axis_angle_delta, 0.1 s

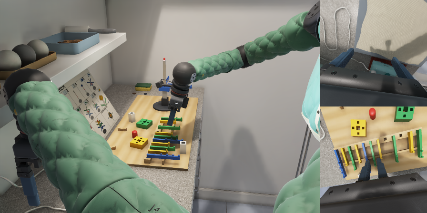R 602 -277 114, 25 0 -97, -3 -100 0, 20. L 808 303 244, 0 0 -100, 0 100 0, 110. Base. Camera 488 787 642, 13 -91 -40, -99 -14 -2

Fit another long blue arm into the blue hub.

right position: 0.0 2.7 -1.3; rotation: 0.88 0.24 0.41 0.2
left position: 0.0 0.0 0.0
base: 0.0 0.0 0.0
